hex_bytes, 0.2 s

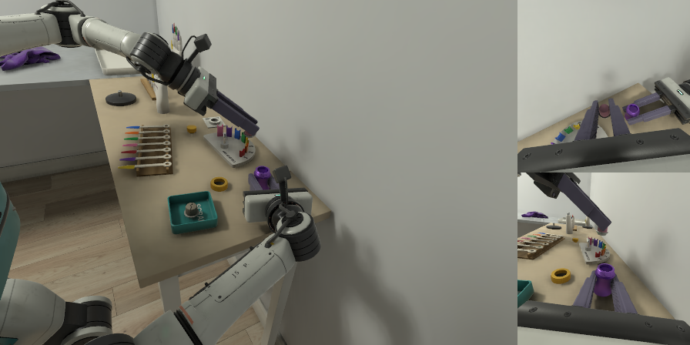R 44 416 553, -20 29 94, 98 0 21, 32. L 13 310 621, 81 58 10, 12 0 -99, 23. Base. Camera 437, 6 58 81, 100 -10 0

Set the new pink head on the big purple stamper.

800800800800800800FFF80CA1A8DE7927EF857D71800800800
